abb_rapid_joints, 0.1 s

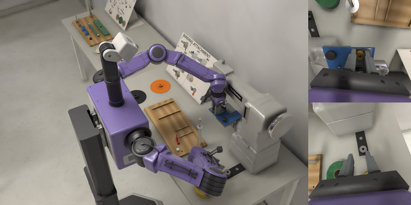R joints 96 59 42 129 -5 64 86, 456 -224 116, 64 3 -77, 4 -100 0, 34. L joints 106 3 49 63 104 77 -161, 591 34 212, 0 0 -100, 9 100 0, 23. Torso joints 825. Base. Camera -204 -1096 1627, 26 67 -70, 91 -42 -6
T_ROB_R: MoveAbsJ [96.3,59.5,41.6,129.1,-4.5,64.3,86.3], vmax, fine, tool0;
T_ROB_R: g_MoveTo 34.5;
T_ROB_L: MoveAbsJ [106.4,3.0,49.3,62.6,103.7,77.2,-161.5], vmax, fine, tool0;
T_ROB_L: g_MoveTo 22.9;
Set_torso [825.4];
Set_base [0.0,0.0,0.0];

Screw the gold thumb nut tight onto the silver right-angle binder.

T_ROB_R: MoveAbsJ [96.3,59.5,41.5,129.1,-4.5,64.4,86.3], vmax, fine, tool0;
T_ROB_L: MoveAbsJ [106.8,3.0,48.6,63.0,104.8,76.6,-143.3], vmax, fine, tool0;
T_ROB_L: g_MoveTo 37.9;
